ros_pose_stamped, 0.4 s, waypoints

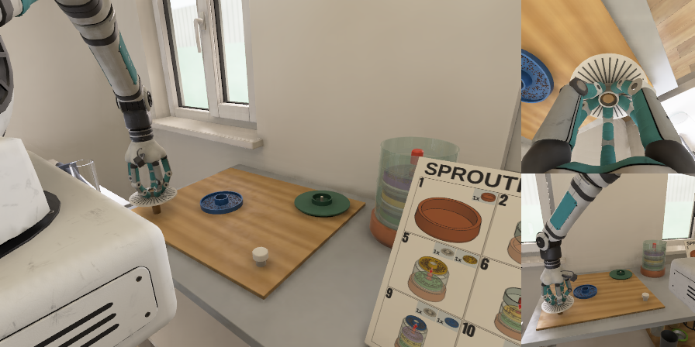R 463 519 82, 0 0 -100, 0 100 0, 27, tips 0 -20 147, 20 -6 147, 13 18 147, -13 18 148, -20 -6 147. Base. Camera 81 -272 434, 67 64 -36, 67 -74 -6
pose: {position: {x: 0.4626, y: 0.5189, z: 0.0822}, orientation: {x: 0.001, y: 1.000, z: 0.001, w: 0.002}}
gripper: {position: 0.0275}
thumb: {thumb_x: 0.0000, thumb_y: -0.0204, thumb_z: 0.1474}
index: {index_x: 0.0201, index_y: -0.0065, index_z: 0.1471}
middle: {middle_x: 0.0133, middle_y: 0.0184, middle_z: 0.1470}
ring: {ring_x: -0.0132, ring_y: 0.0177, ring_z: 0.1476}
little: {little_x: -0.0200, little_y: -0.0063, little_z: 0.1470}
base: {forward: 0.0000, left: 0.0000, turn_left: 0.000}

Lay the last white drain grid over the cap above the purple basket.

pose: {position: {x: 0.4820, y: 0.4837, z: 0.1632}, orientation: {x: 0.001, y: 1.000, z: -0.001, w: 0.000}}
gripper: {position: 0.0127}
thumb: {thumb_x: 0.0000, thumb_y: -0.0116, thumb_z: 0.1432}
index: {index_x: 0.0103, index_y: -0.0036, index_z: 0.1421}
middle: {middle_x: 0.0066, middle_y: 0.0095, middle_z: 0.1418}
ring: {ring_x: -0.0055, ring_y: 0.0071, ring_z: 0.1414}
little: {little_x: -0.0096, little_y: -0.0036, little_z: 0.1422}
